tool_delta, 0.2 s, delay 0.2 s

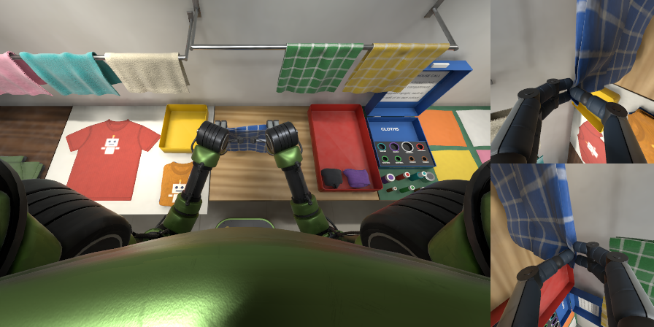R 105 669 409, 1 57 82, 0 -82 57, 0, tips 0 -7 142, 12 10 145, -12 10 145. L -88 672 410, 0 58 82, 0 82 -58, 0, tips 0 6 141, 12 -7 144, -12 -8 145. Base. Head 0 69. Camera 1015, 0 93 36, 100 0 0

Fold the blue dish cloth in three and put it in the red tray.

R497500500500500500500t500511494i500490496m500490496 L502500500500500500500t500491496i500508497m500510496 B501421500 E500499
